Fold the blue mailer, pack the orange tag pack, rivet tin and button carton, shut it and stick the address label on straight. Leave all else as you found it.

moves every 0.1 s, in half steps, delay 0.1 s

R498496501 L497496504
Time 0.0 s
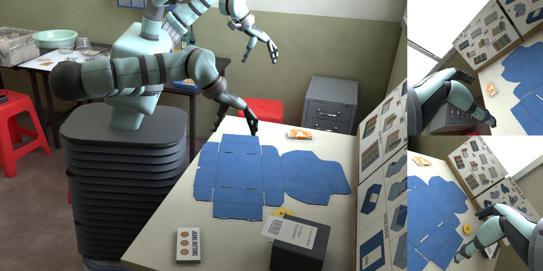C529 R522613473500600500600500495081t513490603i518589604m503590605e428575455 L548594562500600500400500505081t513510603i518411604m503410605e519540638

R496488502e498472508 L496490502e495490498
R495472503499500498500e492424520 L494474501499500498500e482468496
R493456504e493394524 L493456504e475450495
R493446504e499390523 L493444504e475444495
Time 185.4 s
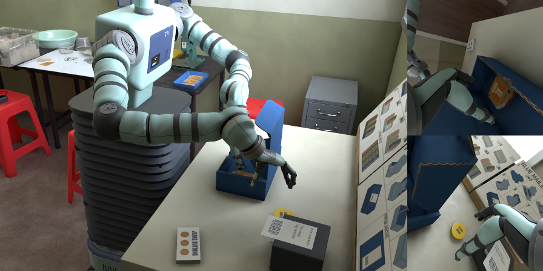C529 R551642453503600501600497503080t512493604i518586605m503586605e456602460 L533645499544588483536500593078t512506604i518416606m503415605e536606602

R536548506 L493480596
R509544507 L503492605
R498526505497500499500 L508496607
R497506503 L512498606501496502500
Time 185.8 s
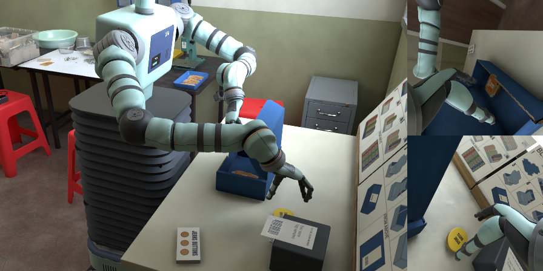C529 R557653453500600500600500501080t512493604i518586605m503586605e462607463 L533641523544588483536500593077t512506604i517419607m503415605e544609621

L522498605499490504500
L531496601496486508500
L540494596493478511500
L546494590492472513500
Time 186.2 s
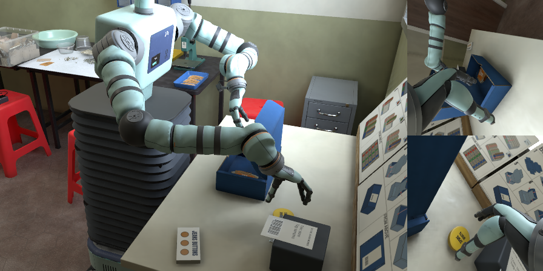C529 R557653454500600500600500501080t512493604i518586605m503586605e462607463 L538640542542589484528505596077t512506604i517419607m503415605e546610644

L551494584493470515500
L554492581491468516500
L553492579490468514500
L552494577490468514500
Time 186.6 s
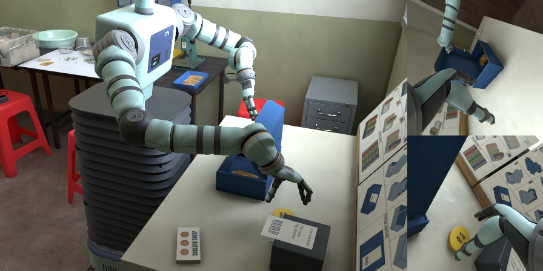C529 R557653454500600500600500501080t512493604i518586605m503586605e462607463 L550639560535592486504514599077t512506604i517419607m503415605e543609664

L552492577490468514500
L552492577490468514500
L552492577490468514500
L552492577490468514500
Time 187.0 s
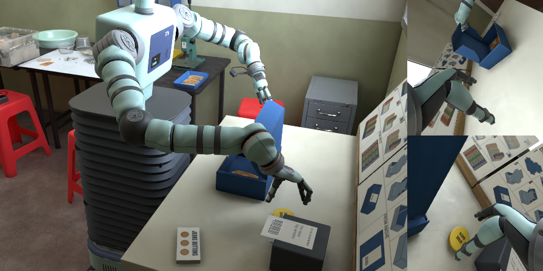C529 R558653454500600500600500501080t512493604i518586605m503586605e462607463 L562638577528595486478520595077t512506604i517419607m503415605e537605681

L552492577490468514500
L552492577488468515500
L550492576490468514500
L549492572492468513500
